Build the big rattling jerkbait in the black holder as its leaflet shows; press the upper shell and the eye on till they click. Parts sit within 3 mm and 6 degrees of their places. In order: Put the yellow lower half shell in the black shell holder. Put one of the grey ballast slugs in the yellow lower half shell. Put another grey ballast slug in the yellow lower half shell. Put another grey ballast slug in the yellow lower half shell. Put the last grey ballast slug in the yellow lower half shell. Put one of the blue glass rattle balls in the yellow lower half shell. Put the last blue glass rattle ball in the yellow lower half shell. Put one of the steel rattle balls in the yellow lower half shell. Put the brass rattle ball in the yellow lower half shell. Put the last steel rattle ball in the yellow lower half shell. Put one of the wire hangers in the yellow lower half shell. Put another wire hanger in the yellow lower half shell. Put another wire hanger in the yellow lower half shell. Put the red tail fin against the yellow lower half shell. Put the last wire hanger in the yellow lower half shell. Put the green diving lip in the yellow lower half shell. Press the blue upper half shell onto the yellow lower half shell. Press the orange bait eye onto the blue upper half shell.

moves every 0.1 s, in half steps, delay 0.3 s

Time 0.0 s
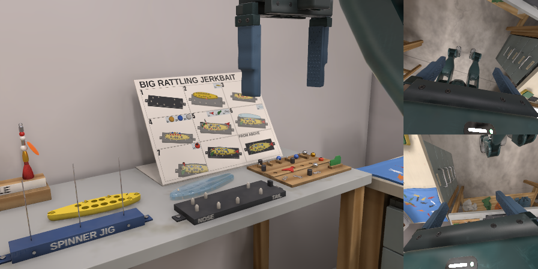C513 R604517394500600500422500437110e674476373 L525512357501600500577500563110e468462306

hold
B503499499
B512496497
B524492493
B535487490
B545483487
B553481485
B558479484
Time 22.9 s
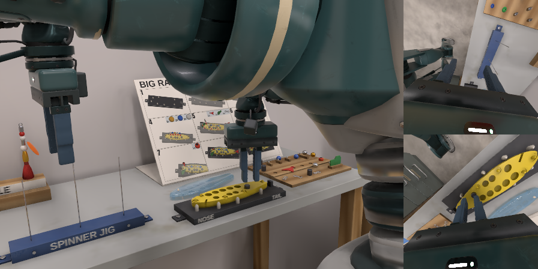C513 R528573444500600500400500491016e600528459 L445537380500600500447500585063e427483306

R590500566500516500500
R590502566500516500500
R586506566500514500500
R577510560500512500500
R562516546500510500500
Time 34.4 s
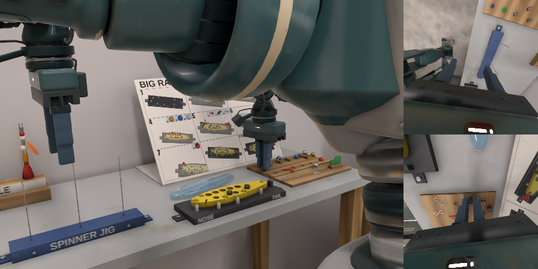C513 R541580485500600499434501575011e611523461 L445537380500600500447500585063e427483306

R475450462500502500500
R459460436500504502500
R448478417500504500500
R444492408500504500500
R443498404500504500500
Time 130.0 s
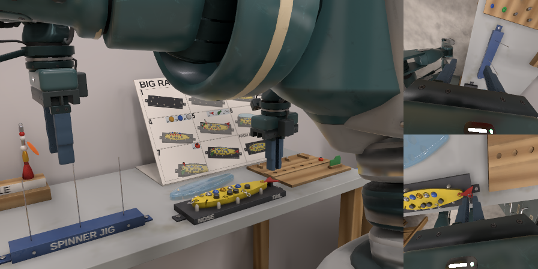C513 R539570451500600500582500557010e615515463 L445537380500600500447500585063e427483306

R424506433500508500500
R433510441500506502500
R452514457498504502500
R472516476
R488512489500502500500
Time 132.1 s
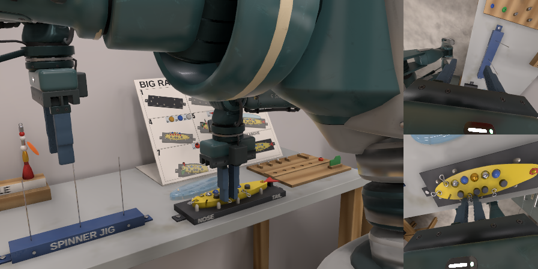C513 R512577427501600499585500552013e580526458 L445537380500600500447500585063e427483306

R517468514500490500500
R535470528500480500500
R555478547500468500500
R573488559500460498500
R585496569500454498500
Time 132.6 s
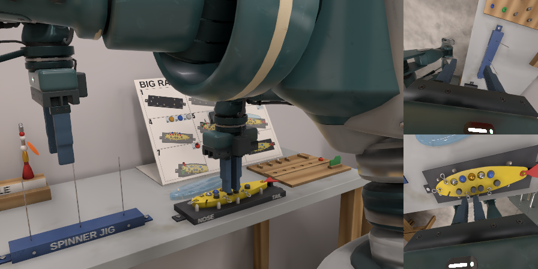C513 R515572429500600500583500556013e581524460 L444537380500600500447500585063e427483306

R591498573500450500500
R592500575500448500500
R592500575500446500500
R594500575500446498500
R594500575502446498500
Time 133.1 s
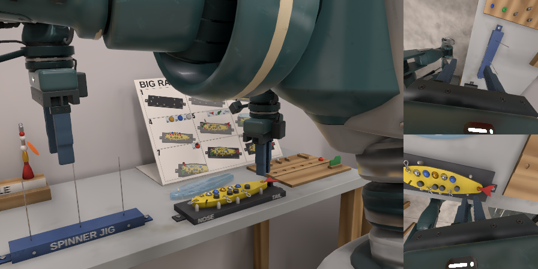C513 R536569446500600500554500584013e605516465 L445537380500600500447500585063e427483306

R594500575500446500500
R592500575500448500500
R592500575500448500500
R593500573500446498500
R589502570500448498500
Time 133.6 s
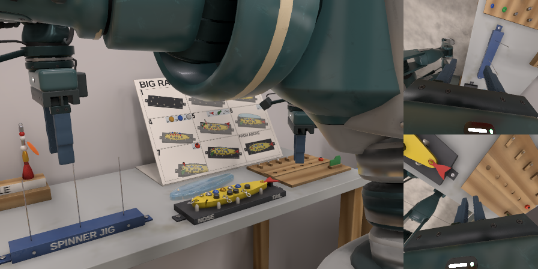C513 R561569465499600500508500600013e633506459 L445537380500600500447500585063e427483306

R584504567500452500500
R575508559500458500500
R562510546500466498500
R542514532500476498500
R522514519500486500500
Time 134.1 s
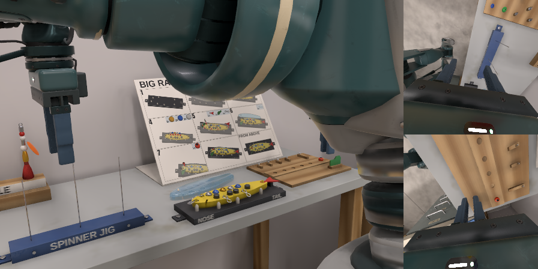C513 R585570484498600499463500593013e649499450 L445537380500600500447500585063e427483306

R510510508
hold
hold
hold
R500508500
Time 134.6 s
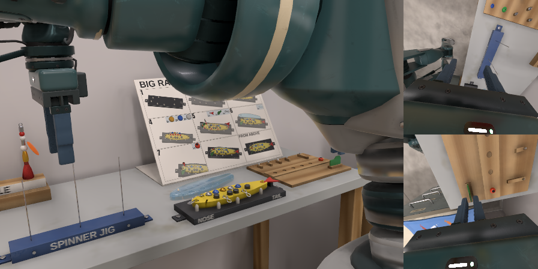C513 R593573490499600499449500586013e651498447 L445537380500600500447500585063e427483306

R500514498
R500518498
R498520500500498498500
R498518500
R498514500500500500500
R500508500
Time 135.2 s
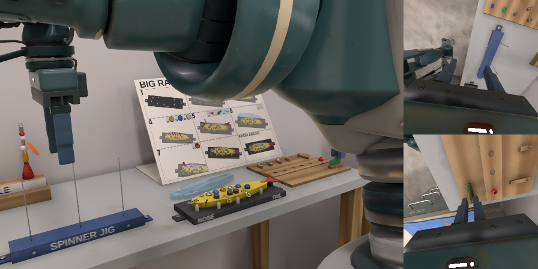C513 R593576489499600499449500586013e651499447 L445537380500600500447500585063e427483306

hold
hold
R502500500500500500487
hold
hold
hold
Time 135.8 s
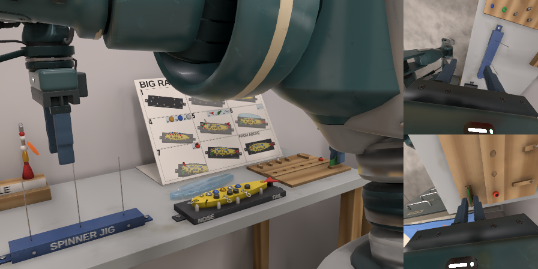C513 R593578489499600499449500586013e650500448 L445537380500600500447500585063e427483306

hold
hold
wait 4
R498486500
R497470497500502500500
R482458488500512500500
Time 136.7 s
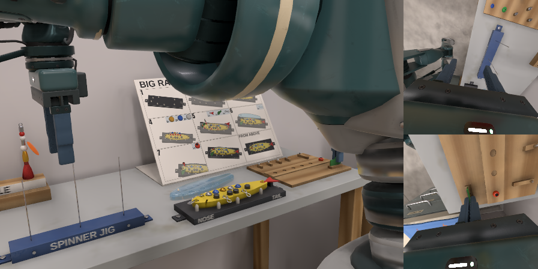C513 R593578489499600499449500586002e650500448 L445537380500600500447500585063e427483306

R463456474500526500500
R442466457500540500500e484494515
R426480445500552500500e473506523
R413490436500560502500e459516530
R405498427500566502500
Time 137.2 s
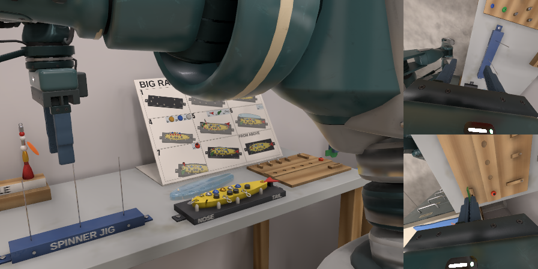C513 R588570485499600500461500592002e650498448 L445537380500600500447500585063e427483306

R403500426502570500500
R401500426500570500500
R400500423500570502500
R402500424500572502500e405534533
R402500424500572502500e396536527
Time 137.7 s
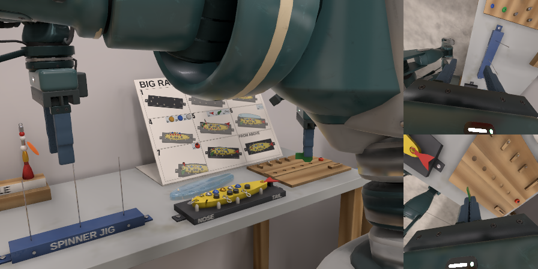C513 R564568468500600500518500598002e639503456 L445537380500600500447500585063e427483306

R402500424500570502500e388536519
R404500424500570500500e383536510
R404500424498572500500
R404500424498572502500
R403500426500570502500
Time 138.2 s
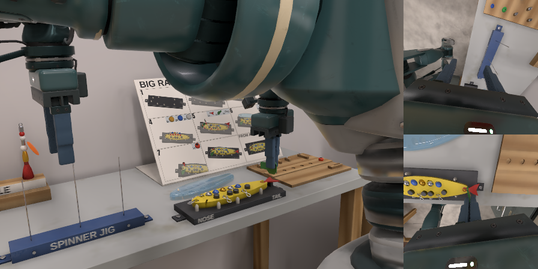C513 R537568448500600500573500568002e613513465 L445537380500600500447500585063e427483306

R409502427500566500500
R416502435500560500500
R426506443500554502500
R441510453500544502500
R460514467500530502500
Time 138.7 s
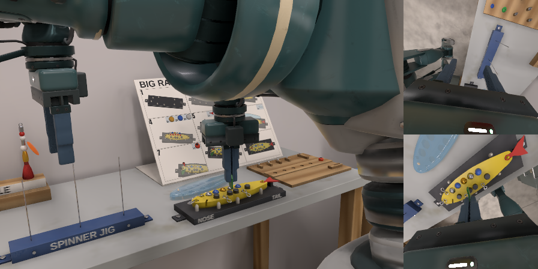C513 R512568429501600500599499512002e581522461 L444537380500600500447500585063e427483306

R477514483500516502500
R491510494
R498504498500502500500
hold
R500500500
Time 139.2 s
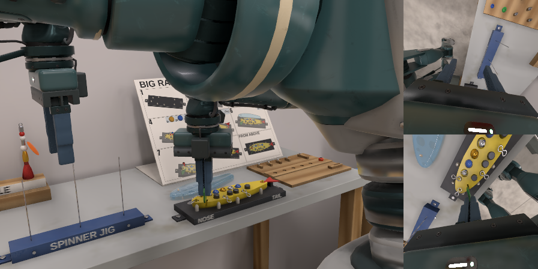C513 R500571420500600499598499482002e566527453 L445537380500600500447500585063e427483306

hold
R500504502
R500508502
R500510500
R500510500
R500512500
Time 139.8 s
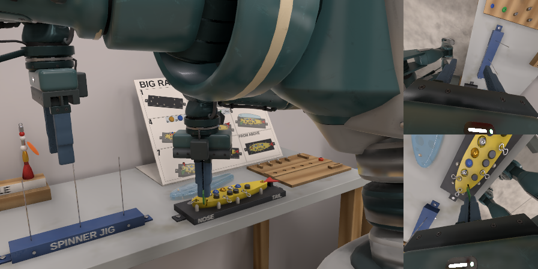C513 R500572420501600499598499482002e566527452 L445537380500600500447500585063e427483306

R500512500
R500508500
R500504500
R500504500
R500506500
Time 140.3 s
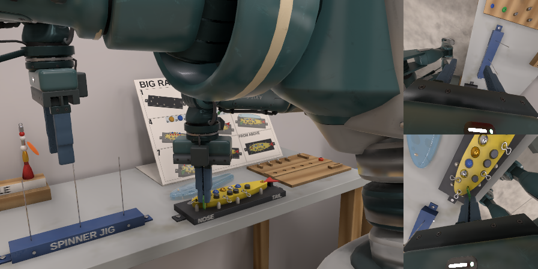C513 R500575420501600499598499482002e566528452 L445537380500600500447500585063e427483306

R500508500
R500508500
R500506500
hold
hold
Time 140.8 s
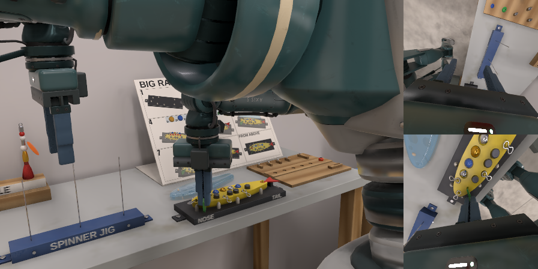C513 R500577420501600499598499482002e566529452 L445537380500600500447500585063e427483306

R500500500498500500515
R500500500498500500508
hold
hold
hold
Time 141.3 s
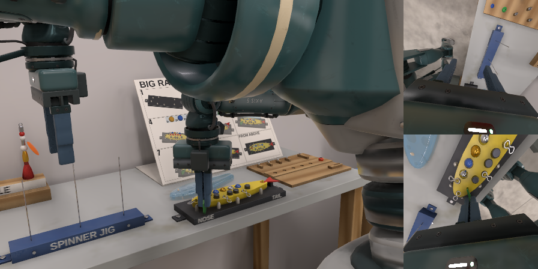C513 R500577420501600498598499482006e566529451 L445537380500600500447500585063e427483306

R500490500 L504504511
R502476500 L507508524500498500506
R510470510 L515514546
R522472523 L524522571500498500500
R542482542 L533526587500496500500
R561488560500500500514 L538528592500496500500
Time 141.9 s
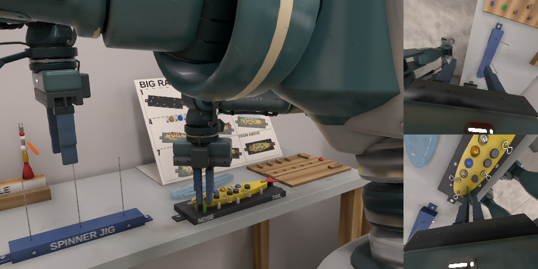C513 R500575420501600498598499482009e566528452 L445538382500600500446500584068e426482309

R572494573 L542530591500496500500e500480615
R576498576 L546530592502496500500e511486619
R577500578 L548530590502494500500e517496612
R579502578 L553530589e524502607
R581502579500498500500 L555532587500496500500
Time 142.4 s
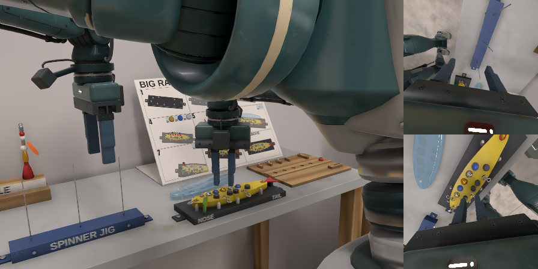C513 R512570432500600499598499482023e581525459 L455545404500600499444501583069e423475337

R579500578 L558530584500496500500
R577500578 L560530582502496500500
R577500578 L560530582502496500500
R580502576 L560530582502496500500
R579500578 L560530582502496500500
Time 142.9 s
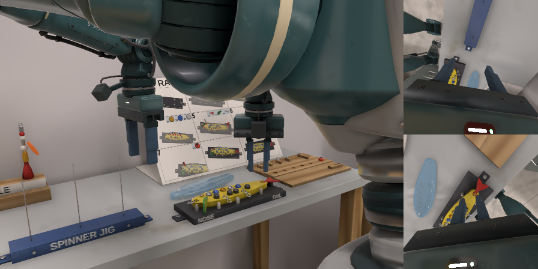C513 R534570453500600498598500483023e608520463 L470554427500600498440501580069e431476367

R579500578500498498500 L559536578502496500500e568524576
R579500578 L554540573502496500500e569530568
R579500578e553472483 L546548563502496500500
R580500576e544468485 L538554551
R578502576e536476485 L523550534502498500500
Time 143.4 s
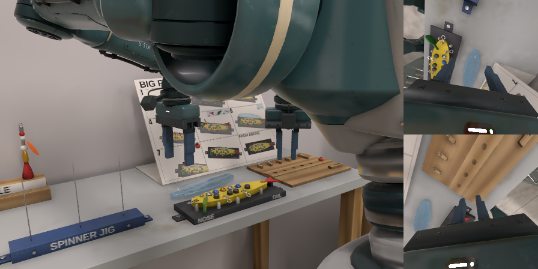C513 R555570473500600498599500483023e628513459 L487562449500600499437501578069e447483389

R574508573 L509538516
R570518566502498500500 L499522506
R561526558 L498508502
R541530539
R520532521
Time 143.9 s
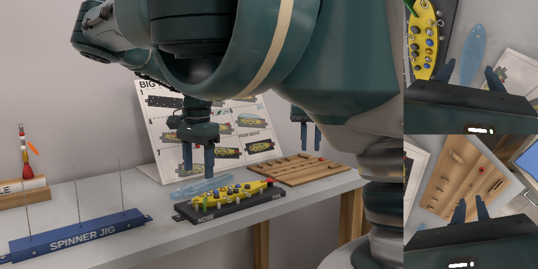C513 R576570493499600498599500483023e639507455 L496575460500600499435501576069e460493399

R507522508
hold
hold
hold
hold
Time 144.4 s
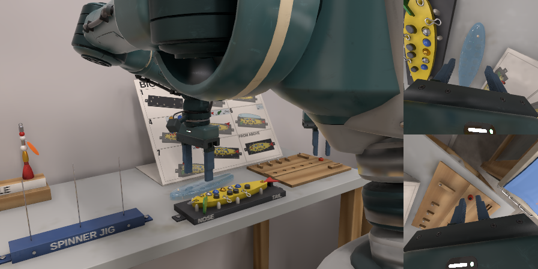C513 R586577502499600499599501484023e641507454 L496576460500600500435500576069e460493399

L502510500
L504522499
L504534499
L500536500
L500530500
L500520500
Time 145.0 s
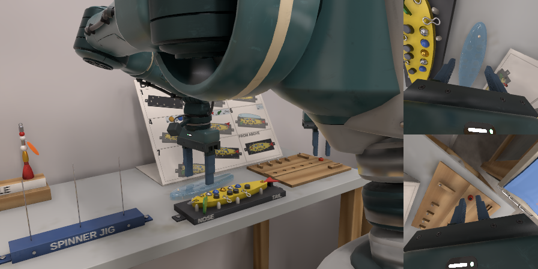C513 R586577502499600499599501484023e641507454 L496579460500600500435500576069e461495399

L500510500
hold
hold
L500500500500500500479
hold
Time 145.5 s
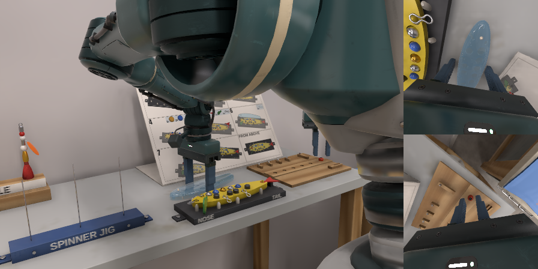C513 R586577502499600499599501484023e641507454 L496585460500600500435500576069e463499400

hold
hold
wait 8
L500484500
L500466498
L506444491500502500500
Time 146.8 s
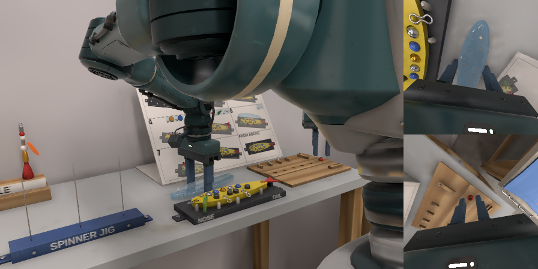C513 R586577502499600499599501484023e641507454 L496585460500600500435500576056e463499400

L517432477498504500500
L535442452498508500500
L548464428500512500500
L554488418500514500500
L554504421498514500500
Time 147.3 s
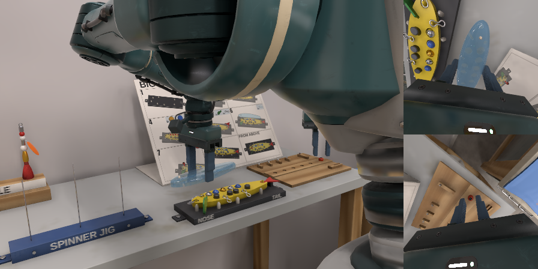C513 R586577502499600499599501484023e641507454 L498574458500600500436500577056e459492399

L539516441498510500500
L522520466500506500500
L509514488
hold
hold
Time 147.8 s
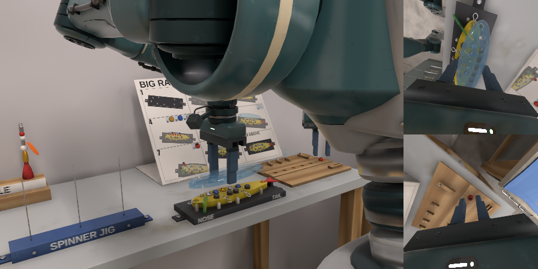C513 R586577502499600499599501484023e641507454 L510571439499600500446500584056e456486396

hold
L500502500
L500506498500502500500
L500508498
L500508500
L500508500
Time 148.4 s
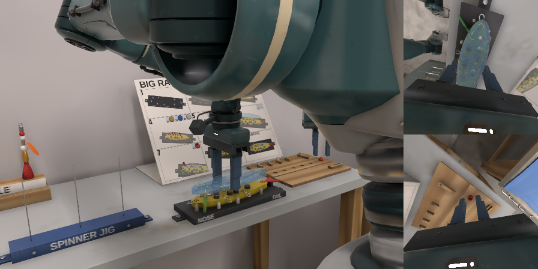C513 R586577502499600499599501484023e641507454 L511573438499600500446500584056e456487396

L500506500
L500506500
hold
L500506500
L500508500
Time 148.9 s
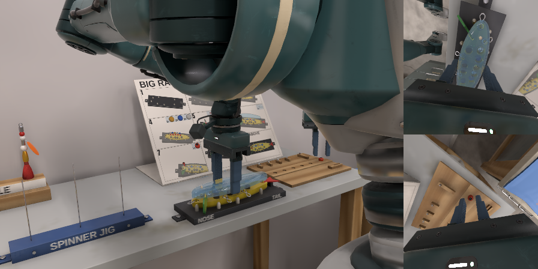C513 R586577502499600499599501484023e641507454 L511575437499600500447500585056e456489397

L500510498
L500508500
L500506500
hold
hold
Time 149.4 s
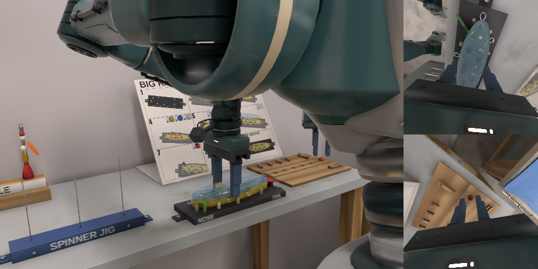C513 R586577502499600499599501484023e641507454 L511577437499600500447500585056e456490397

hold
hold
L500502500500500500514
L500500500500500500507
hold
R500500500
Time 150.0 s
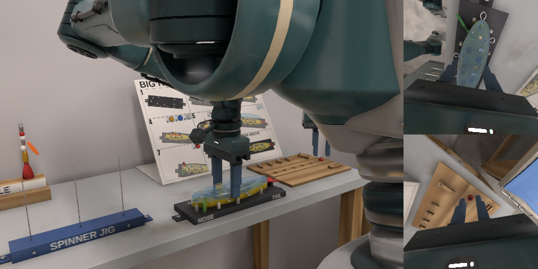C513 R586577502499600499599501484023e641507454 L511577437499600500447499585056e456490397

R500502500 L500498500
R500510500 L500486500
R498516500 L500468500
R498518500 L498442500
R500516500500500500485 L496422499e492446490
L495410497500500502500e489442485
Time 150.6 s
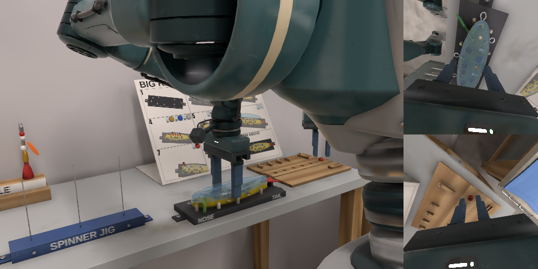C513 R586578502499600499599501484023e640508454 L511576437499600500447500585063e456490397

R502502500 L491410492e486448481
L484412486e479450473
L478416481
L464424468
L448438454
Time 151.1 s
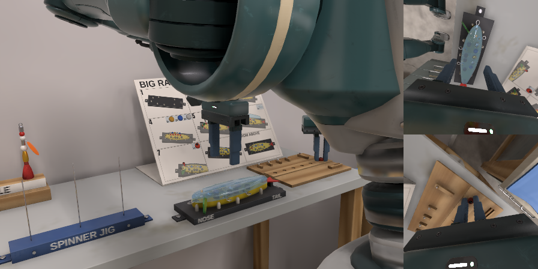C513 R586581502499600499599501484013e640509454 L510556436499600500447499585063e453477393

L433462441
L423482430
L418496425498500498500
L418500425e445504396
L418502425
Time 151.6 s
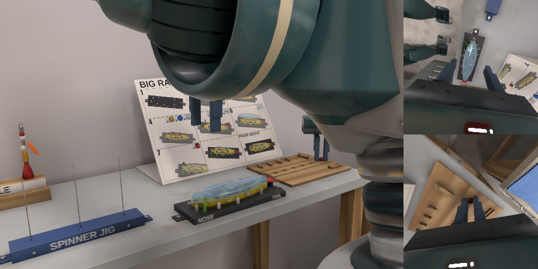C513 R586581502499600499599501484013e640509454 L499538426499600500447499585063e442467379

L420500426
L418500425
L418500425
L418502425
L417502427
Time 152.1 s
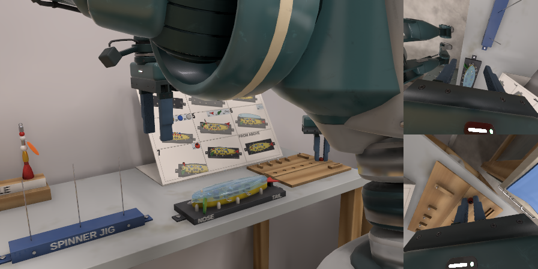C513 R586581502499600499599501484013e640509454 L476537407500600500447500585063e427470350

L419500429
L426500435
L445500453
L464500470
L483500486500500500500
